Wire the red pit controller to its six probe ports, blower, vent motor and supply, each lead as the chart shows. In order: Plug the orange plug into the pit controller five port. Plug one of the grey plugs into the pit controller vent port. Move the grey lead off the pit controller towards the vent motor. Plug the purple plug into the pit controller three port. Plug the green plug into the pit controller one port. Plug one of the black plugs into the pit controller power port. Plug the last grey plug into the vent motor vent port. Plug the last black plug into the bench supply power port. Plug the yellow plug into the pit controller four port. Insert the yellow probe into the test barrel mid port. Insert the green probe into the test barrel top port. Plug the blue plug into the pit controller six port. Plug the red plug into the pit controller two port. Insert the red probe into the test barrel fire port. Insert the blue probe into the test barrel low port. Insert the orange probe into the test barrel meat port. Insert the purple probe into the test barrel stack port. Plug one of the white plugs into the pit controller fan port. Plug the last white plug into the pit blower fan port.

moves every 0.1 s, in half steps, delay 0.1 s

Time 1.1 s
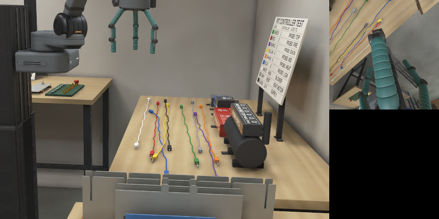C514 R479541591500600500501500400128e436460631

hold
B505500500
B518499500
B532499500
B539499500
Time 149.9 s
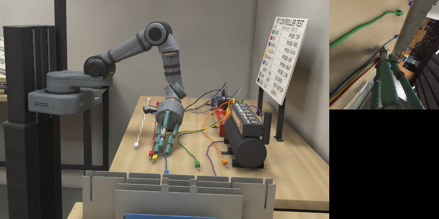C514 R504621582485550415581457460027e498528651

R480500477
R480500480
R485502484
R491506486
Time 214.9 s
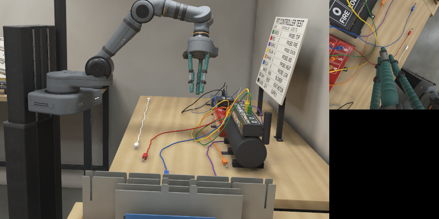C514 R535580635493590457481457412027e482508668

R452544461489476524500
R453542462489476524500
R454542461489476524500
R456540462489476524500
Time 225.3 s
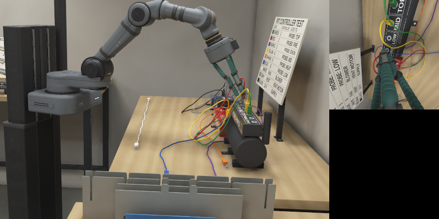C514 R575577625550586491440527425016e482511648

R500510500
R500512500
R500514500
R500518500
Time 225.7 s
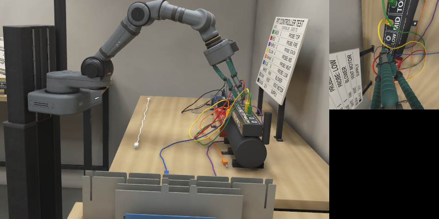C514 R575579625550586491440527425016e482510648

R500516500
R500516500
R500520500
R500522500
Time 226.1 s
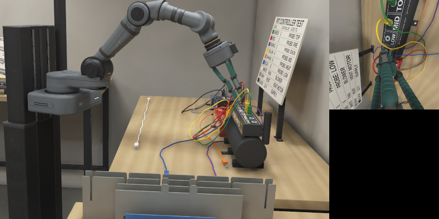C514 R575580625551586491440527425016e482510648

R500526500
R500530500
R500530500
R500526500
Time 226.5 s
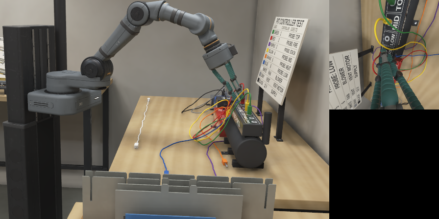C514 R575582625551586491440527425016e482510648

R500524500
R499528502
R499532502
R499538502
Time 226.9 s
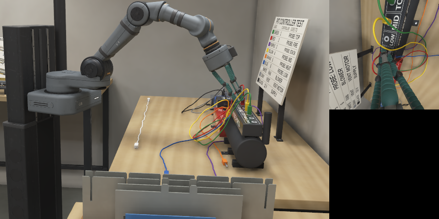C514 R575583625552585490441528424016e482510648

R497542500
R506504499502500501500
hold
hold
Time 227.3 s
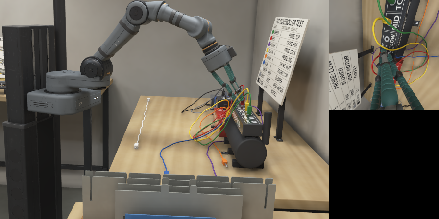C514 R575583625553584490441528424016e481510648

hold
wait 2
R503502500
hold
hold
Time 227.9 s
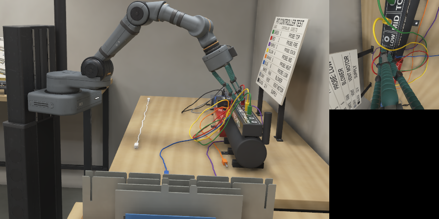C514 R575583625552585491441528424016e481510648

hold
R500500500
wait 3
R500500500500500500511
hold
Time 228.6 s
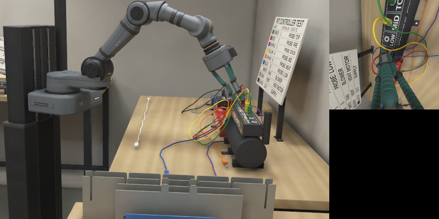C514 R575583625552585491441528424016e481510648

hold
hold
hold
R493492500
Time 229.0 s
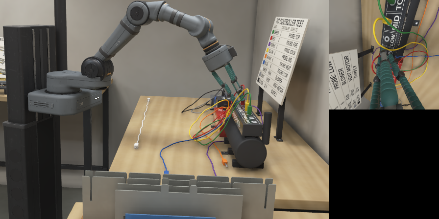C514 R575583625552585491441528424027e481510648

R480478500
R460464497
R439456492499500502500
R423464480495494506500
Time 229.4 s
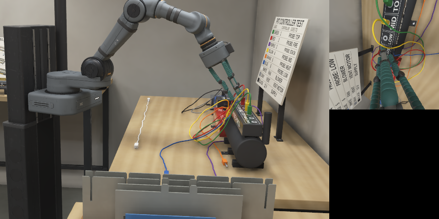C514 R571579624553584491441528424027e476506649

R414476468489488514500
R422490464486482522500
R438502466484478525500
R452508467482478524500
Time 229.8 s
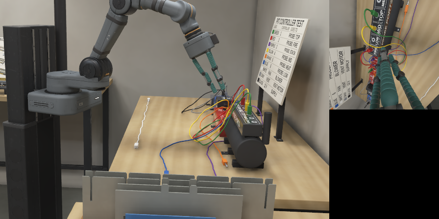C514 R553573618546588488446518418027e464500648

R460510470482478524500
R461514468481478526500
R464516468481478526500
R467518468482478524500
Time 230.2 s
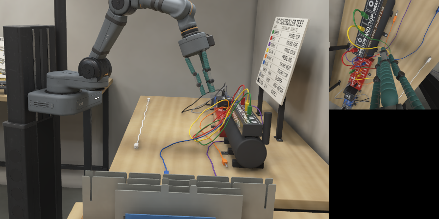C514 R544575611533593482460496409027e465501646

R466518465482478524500
R466520465482478524500
R468524463482478524500
R470526463481478526500
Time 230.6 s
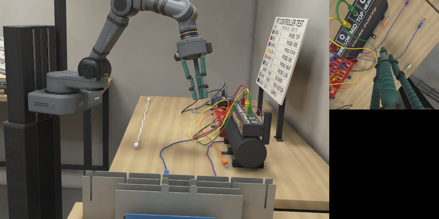C514 R536579603520594473479478405027e467502644

R472524461481478526500
R473526462482478524500
R472526461480478523500
R473528460480478523500
